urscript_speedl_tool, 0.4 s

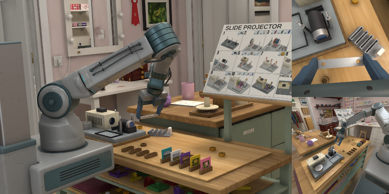R -8 377 1788, -24 87 44, 88 0 48, 87. Base. Camera 505, -1 17 99, 100 5 0

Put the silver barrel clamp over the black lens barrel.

speedl(in_tool([0.195, -0.107, 0.073, 0.24, 0.01, -0.42]), a=5)
rq_move(76)
set_base([0.000, 0.000, 0.000])
